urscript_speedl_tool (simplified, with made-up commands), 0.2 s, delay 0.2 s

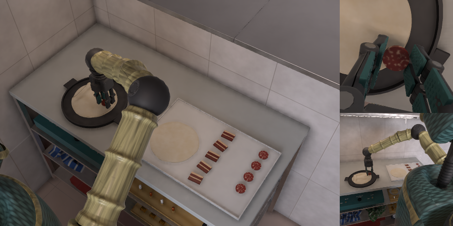R -286 1268 1080, 0 100 -1, 84 -1 -54, 35. Camera 1340, -1 78 62, 100 1 0

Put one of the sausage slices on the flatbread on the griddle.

speedl(in_tool([0.022, -0.214, 0.028, 0.00, 0.00, 0.00]), a=5)
rq_move(175)
